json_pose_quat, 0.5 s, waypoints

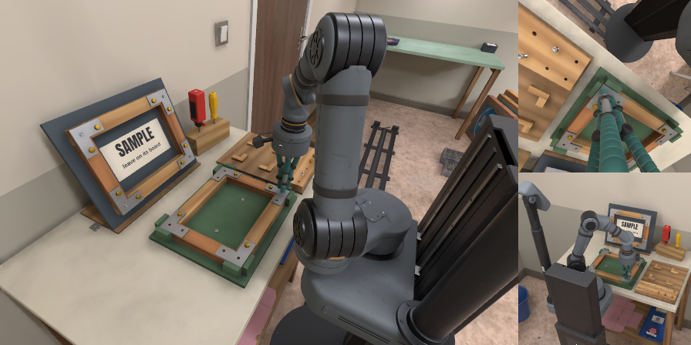R 309 -108 52, 0 0 -100, -98 18 0, 8. Base. Camera 124 487 582, 32 -72 -62, -89 -46 7
{"arm": {"position": [0.309, -0.108, 0.052], "rotation": [0.000, -0.639, 0.769, 0.000], "gripper": 0.008}, "base": [0.000, 0.000, 0.000]}

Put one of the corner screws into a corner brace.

{"arm": {"position": [0.308, -0.108, 0.047], "rotation": [0.000, -0.639, 0.769, -0.002], "gripper": 0.005}, "base": [0.000, -0.001, 0.000]}
